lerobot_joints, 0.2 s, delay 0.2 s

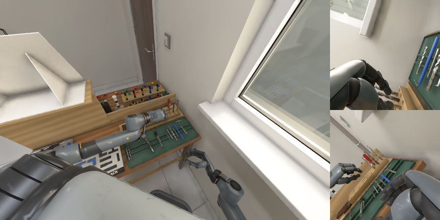R joints -22 29 -31 99 -59 30 155, 363 -19 57, -9 98 -17, 99 6 -16, 30, tips 17 23 123, 26 70 125, 6 70 124, -15 70 121. L joints -4 55 -34 109 -15 -2 24, 544 192 100, 69 -6 -72, -40 80 -44, 2, tips 17 -33 123, 25 -60 124, 6 -44 75, -13 -40 67. Torso joints 697. Base. Head 20 48. Camera 124 28 666, 63 23 -74, 34 -94 0
{"right_j1.pos": -22.0, "right_j2.pos": 29.4, "right_j3.pos": -31.2, "right_j4.pos": 99.0, "right_j5.pos": -59.1, "right_j6.pos": 29.6, "right_j7.pos": 154.8, "right_grip.pos": 32, "right_thumb_x.pos": 17.0, "right_thumb_y.pos": 23.4, "right_thumb_z.pos": 123.5, "right_index_x.pos": 25.6, "right_index_y.pos": 70.1, "right_index_z.pos": 124.6, "right_middle_x.pos": 5.6, "right_middle_y.pos": 70.3, "right_middle_z.pos": 124.5, "right_ring_x.pos": -14.7, "right_ring_y.pos": 70.1, "right_ring_z.pos": 121.2, "left_j1.pos": -3.7, "left_j2.pos": 54.9, "left_j3.pos": -34.3, "left_j4.pos": 109.4, "left_j5.pos": -15.4, "left_j6.pos": -2.5, "left_j7.pos": 24.1, "left_grip.pos": 2, "left_thumb_x.pos": 17.0, "left_thumb_y.pos": -33.2, "left_thumb_z.pos": 123.2, "left_index_x.pos": 24.7, "left_index_y.pos": -60.2, "left_index_z.pos": 124.2, "left_middle_x.pos": 5.6, "left_middle_y.pos": -43.8, "left_middle_z.pos": 75.0, "left_ring_x.pos": -13.1, "left_ring_y.pos": -40.1, "left_ring_z.pos": 66.9, "t1.pos": 696.5, "forward.pos": 0.0, "left.pos": 0.0, "turn_left.pos": 0.0, "pan.pos": 20.2, "tilt.pos": 48.0}

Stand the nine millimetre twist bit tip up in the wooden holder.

{"right_j1.pos": -22.0, "right_j2.pos": 29.4, "right_j3.pos": -31.2, "right_j4.pos": 99.0, "right_j5.pos": -59.2, "right_j6.pos": 29.6, "right_j7.pos": 154.8, "right_grip.pos": 32, "right_thumb_x.pos": 17.1, "right_thumb_y.pos": 23.0, "right_thumb_z.pos": 123.8, "right_index_x.pos": 25.6, "right_index_y.pos": 69.7, "right_index_z.pos": 124.7, "right_middle_x.pos": 5.6, "right_middle_y.pos": 69.9, "right_middle_z.pos": 124.6, "right_ring_x.pos": -14.8, "right_ring_y.pos": 70.4, "right_ring_z.pos": 121.2, "left_j1.pos": -7.3, "left_j2.pos": 75.1, "left_j3.pos": -37.0, "left_j4.pos": 121.1, "left_j5.pos": 4.2, "left_j6.pos": -3.9, "left_j7.pos": 43.2, "left_grip.pos": 3, "left_thumb_x.pos": 17.1, "left_thumb_y.pos": -32.3, "left_thumb_z.pos": 123.3, "left_index_x.pos": 24.7, "left_index_y.pos": -60.9, "left_index_z.pos": 124.4, "left_middle_x.pos": 5.6, "left_middle_y.pos": -44.4, "left_middle_z.pos": 74.6, "left_ring_x.pos": -13.1, "left_ring_y.pos": -39.5, "left_ring_z.pos": 66.6, "t1.pos": 696.5, "forward.pos": 0.0, "left.pos": 0.0, "turn_left.pos": 0.0, "pan.pos": 20.2, "tilt.pos": 48.0}
